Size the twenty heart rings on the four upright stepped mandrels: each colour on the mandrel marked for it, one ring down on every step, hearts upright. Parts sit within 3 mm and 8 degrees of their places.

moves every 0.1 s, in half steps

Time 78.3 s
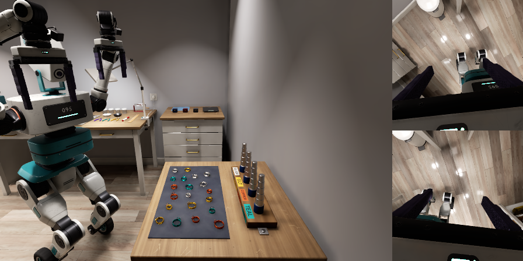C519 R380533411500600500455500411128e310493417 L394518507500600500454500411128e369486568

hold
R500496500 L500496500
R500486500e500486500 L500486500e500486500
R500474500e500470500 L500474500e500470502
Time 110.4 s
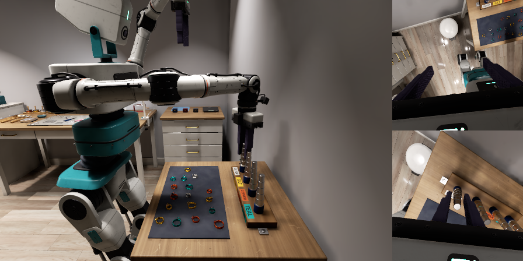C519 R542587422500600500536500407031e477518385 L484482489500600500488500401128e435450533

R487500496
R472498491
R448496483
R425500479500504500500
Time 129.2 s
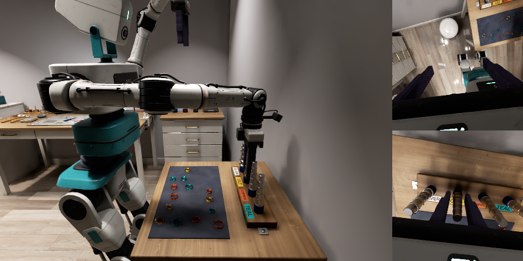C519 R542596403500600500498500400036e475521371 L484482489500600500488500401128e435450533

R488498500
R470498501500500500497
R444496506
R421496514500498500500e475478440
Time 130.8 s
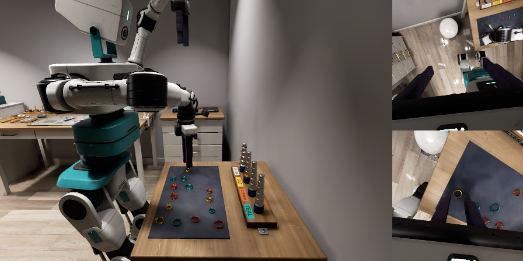C519 R488600433500600499532499405033e471517362 L484482489500600500488500401128e435450533

R500500500
hold
R500502500
R500516500502498500500
R502530500500496500500
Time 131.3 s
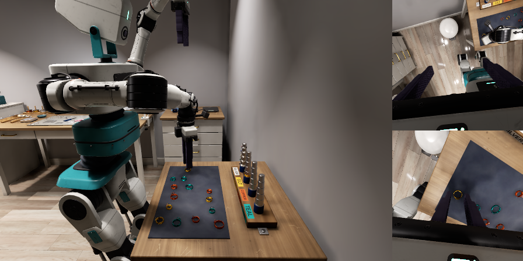C519 R488602433500600500533500406033e471518362 L484482489500600500488500401128e435450533

R500532498
R500524500500498500467
R500512500
R500504500
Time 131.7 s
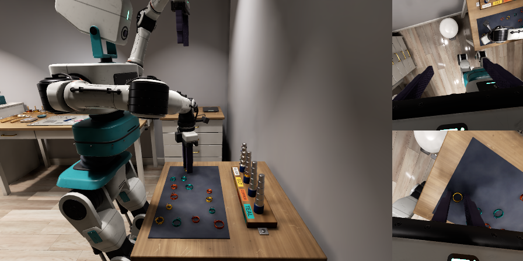C519 R488607433500600500535500406032e472521362 L484482489500600500488500401128e435450533

hold
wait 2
R500498500
R500486500
R504468499500502500500
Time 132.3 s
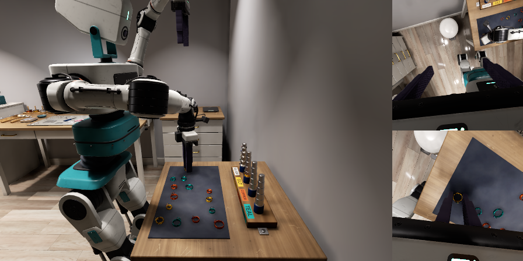C519 R488606433500600500534500406023e471520362 L484482489500600500488500401128e435450533

R515442491500506500500e495462493
R529422482500512500500
R550418473500514500500
R565424466500516500500
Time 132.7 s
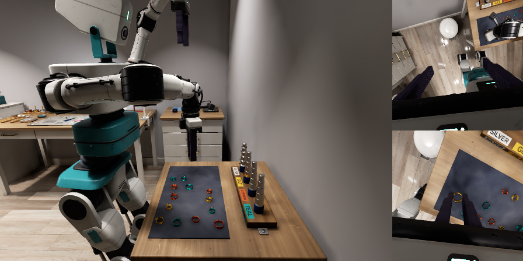C519 R494591429500600500527500404023e470512359 L484482489500600500488500401128e435450533

R576434460500516500500
R581444455498516500500
R587452452498516500500
R589458451500514498500e502482512
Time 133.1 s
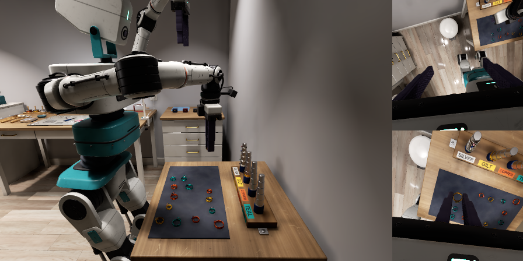C519 R512577419499600500515500401023e469508359 L484482489500600500488500401128e435450533

R591466451500514498500
R595474450498516498500
R591486451498516498500
R583492454500514498500
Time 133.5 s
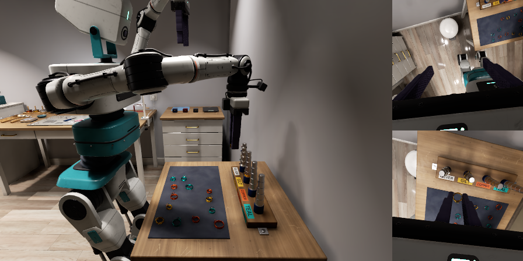C519 R532571408499600500503500400023e471508366 L484482489500600500488500401128e435450533

R563498466500510498500
R539502479
R521504490497502496500
hold
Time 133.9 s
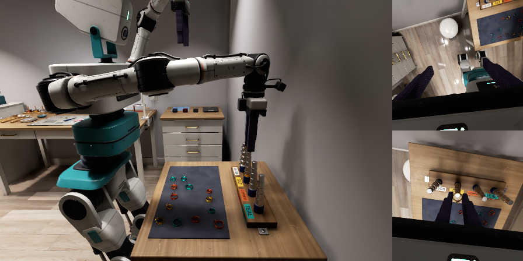C519 R542571403499600500498500400023e474509372 L484482489500600500488500401128e435450533

hold
hold
R500514500
R500530502
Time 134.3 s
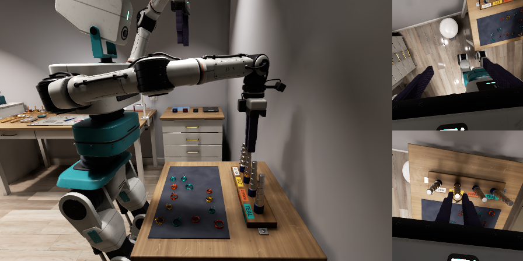C519 R542572403500600500498500400023e474510372 L484482489500600500488500401128e435450533

R500548500e501516496
R500556500
R500552500
R500544500
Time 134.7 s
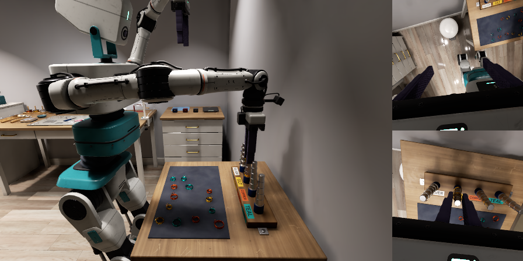C519 R542583403500600500498500400023e474514371 L484482489500600500488500401128e435450533

R500536500
R498530500
R500522500
R502516500500500500511
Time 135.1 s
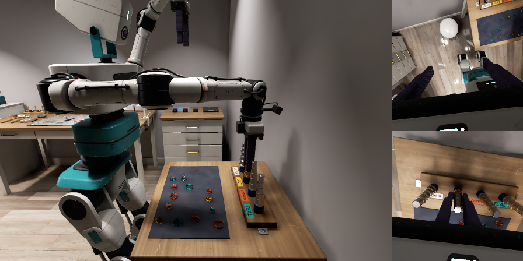C519 R542590403500600500498500400023e474518371 L484482489500600500488500401128e435450533

R500508500
hold
hold
hold
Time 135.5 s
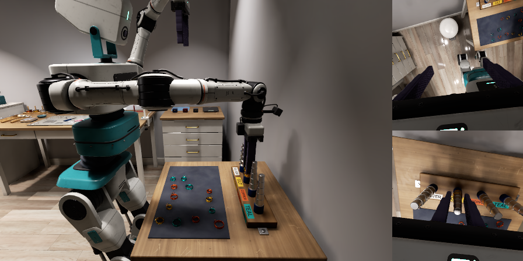C519 R542591403500600500498500400034e475518371 L484482489500600500488500401128e435450533

hold
hold
hold
R490498500
R475498498
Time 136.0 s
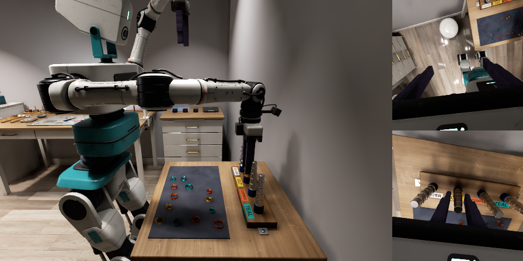C519 R540591403500600500498500400034e474518370 L484482489500600500488500401128e435450533

R450496495
R429496489502500500497e468484424
R414500473e461482418
R407504456500498502500e447486412
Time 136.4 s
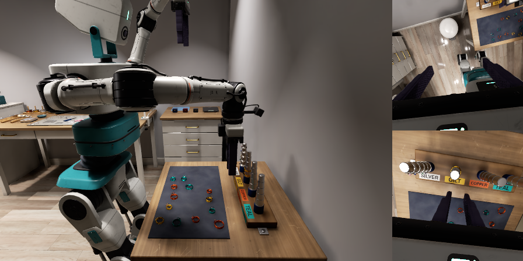C519 R527591400501600500498500400031e467515354 L484482489500600499488499401128e435450533

R405508446501496504500
R408510439
R409514437500498502500
R411514437500496502500
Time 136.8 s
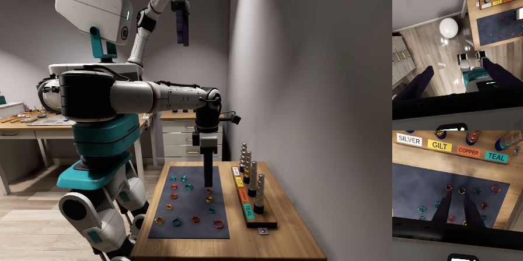C519 R506593388501600500501500400031e452515335 L484482489500600499488499401128e435450533

R413514434
R415516434499498504500
R415518434498496502500
R415520436e405506456
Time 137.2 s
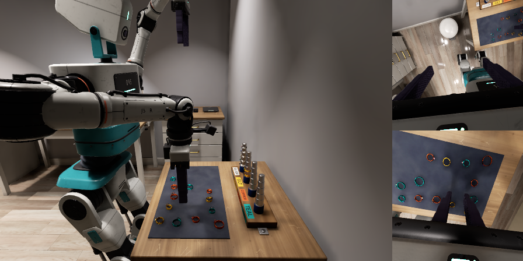C519 R487596373501600500503500400031e433518322 L484482489500600499488499401128e435450533

R423520443500498502500
R435516453500498502500
R453512466
R472510481498498502500
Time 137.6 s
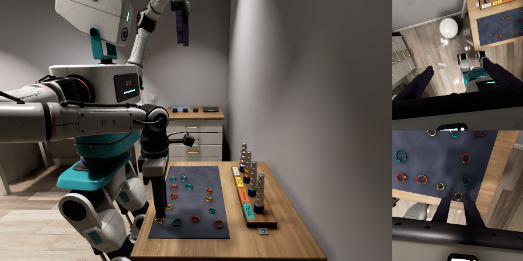C519 R473600363501600500505500400031e415520316 L484482489500600499488499401128e435451533

R488506492
hold
hold
hold
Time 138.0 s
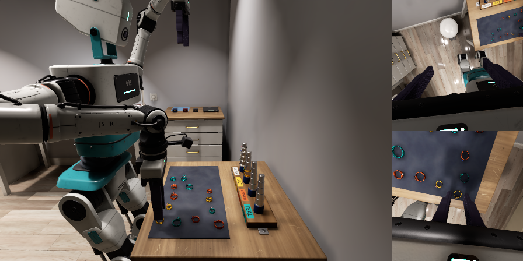C519 R471601362500600500505500400031e413521316 L484482489500600500488500401128e435451533

R500516500500498500500
R498532498
R498532498500498500500
R500522500500498500469
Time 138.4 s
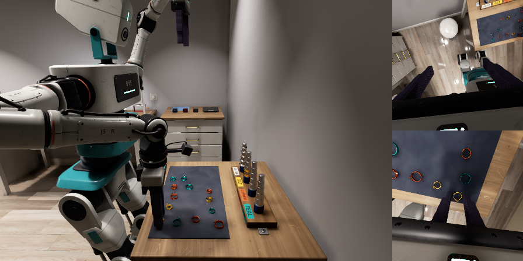C519 R471606362500600500507500400031e414522316 L484482489500600500488500401128e435451533

R502512500
hold
hold
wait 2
R500498500
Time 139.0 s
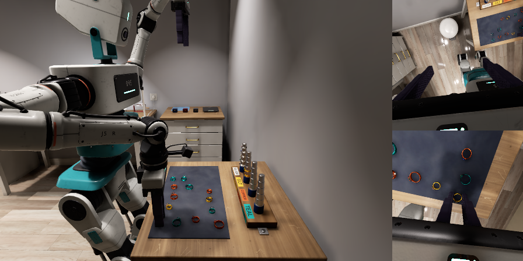C519 R471607362500600500507500400021e414522316 L484482489500600500488500401128e435451533

R500488500
R500474502
R512454508500502500500
R525436514
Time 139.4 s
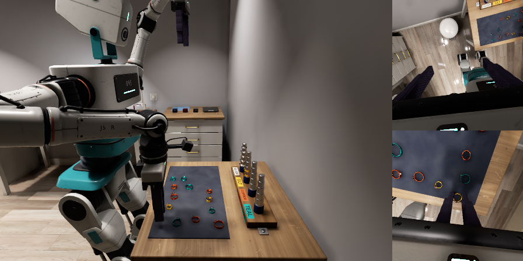C519 R472601362500600500507500400021e414521316 L484482489500600500488500401128e435451533

R545428526500502500500
R564432537500504500500e573464523
R575440545
R582446548500502500500
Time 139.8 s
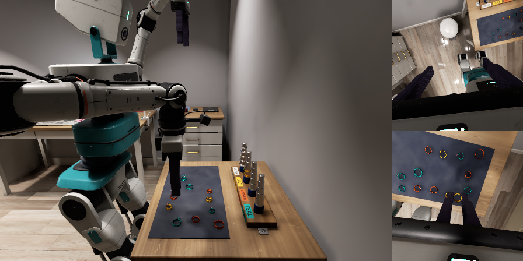C519 R485586370500600500505500400021e429514321 L484482489500600500488500401128e435451533

R584454550500502500500
R587460551500504500500
R589466551
R589470553502502498500
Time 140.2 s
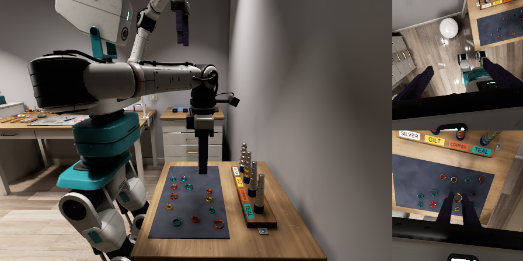C519 R502578380499600500502500400021e448509333 L484482489500600500488500401128e435451533

R591474553501502496500e569484569
R591480553499504496500e567484577
R593484554e564492586
R593490552500502498500e560496595
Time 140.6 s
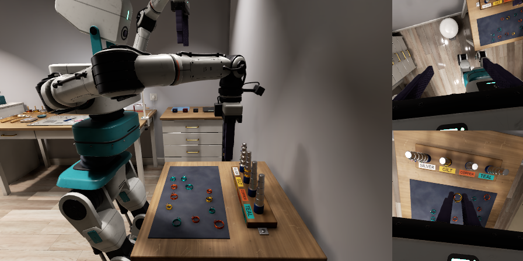C519 R522572392499600500500500400021e464507351 L484482489500600500488500401128e435450533

R586494547500502498500e552502596
R572498540499502496500
R552502527499502496500
R533502514
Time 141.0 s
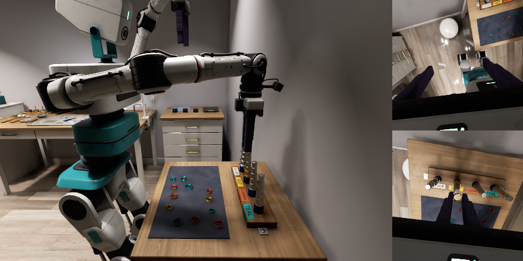C519 R540571403499600500498500400021e473508370 L484482489500600500488500401128e435450533

R515502505
hold
hold
R502500498
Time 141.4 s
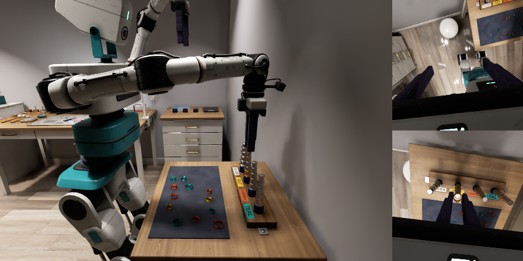C519 R542571403500600500498500400021e474508372 L484482489500600500488500401128e435450533

hold
hold
R500516500
R500532500
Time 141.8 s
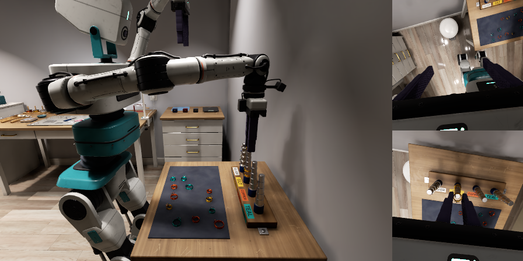C519 R542572403500600500498500400021e474509372 L484482489500600500488500401128e435450533

R500544500
R500548500
R500544500
R500536500
